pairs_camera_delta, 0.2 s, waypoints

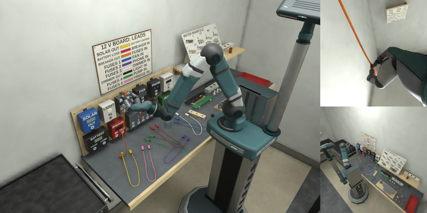R -173 -62 1088, -65 -76 2, -57 46 -68, 2, tips 18 35 106, 18 58 108, 6 45 62. Base. Camera 1951, 0 -82 -57

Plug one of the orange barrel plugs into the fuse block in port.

position x=+0 y=-32 z=-22 rotation rx=+0.0 ry=-0.1 rz=+0.0 grip=-2 thumb thumb_x=+0 thumb_y=+5 thumb_z=-2 index index_x=+1 index_y=-7 index_z=-4 middle middle_x=+0 middle_y=+0 middle_z=+0 | base forward=+0 left=+0 turn_left=+0.0
